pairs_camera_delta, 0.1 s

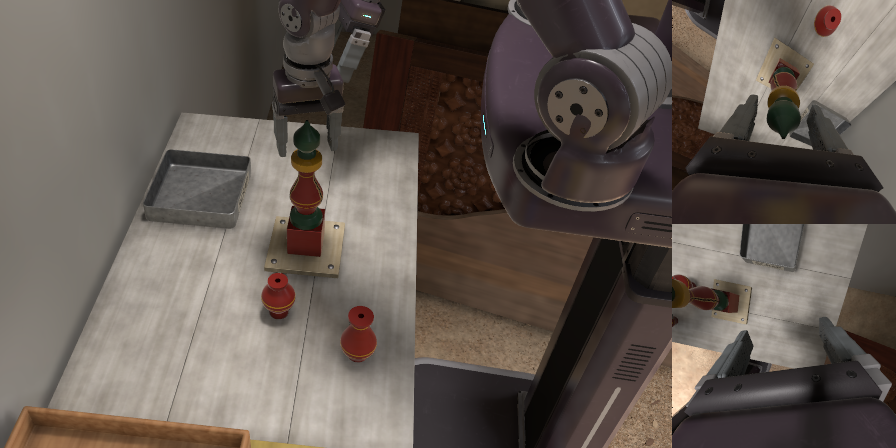R -2 -290 1192, -36 73 58, -28 -68 68, 94. L -45 -127 1058, -4 71 70, -97 14 -19, 70. Base. Camera 889, 4 -72 -70

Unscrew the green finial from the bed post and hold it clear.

R: position x=+0 y=+0 z=+0 | L: position x=+0 y=+1 z=+0 rotation rx=-1.1 ry=+11.2 rz=+10.7 grip=-40 | base forward=+0 left=+0 turn_left=+0.0
